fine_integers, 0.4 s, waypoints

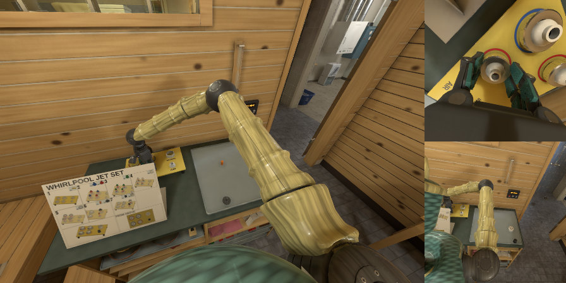R 788 119 86, 0 0 -100, 86 51 0, 55. Base. Head -22 40. Camera 129 -32 753, 71 -28 -64, -37 -93 0
78804,11867,8587,-15606,-27252,-59,5530,0,0,0,-3786,6977

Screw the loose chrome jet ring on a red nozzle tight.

78842,11940,8357,-25738,-17978,-80,4953,2,10,1,-3764,6977
